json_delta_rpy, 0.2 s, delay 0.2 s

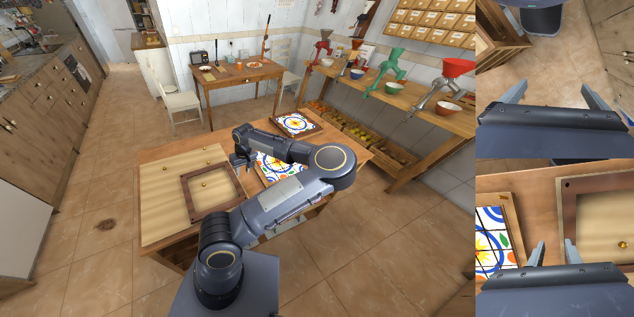R 55 -540 76, -1 0 -100, 82 57 -1, 40. L 405 184 324, 0 0 -100, 0 100 0, 110. Base. Head -79 47. Camera -14 -79 666, 13 -67 -73, -98 -20 0

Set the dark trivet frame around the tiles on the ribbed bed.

{"right": {"position": {"x": 2.9, "y": 1.6, "z": 0.0}}}
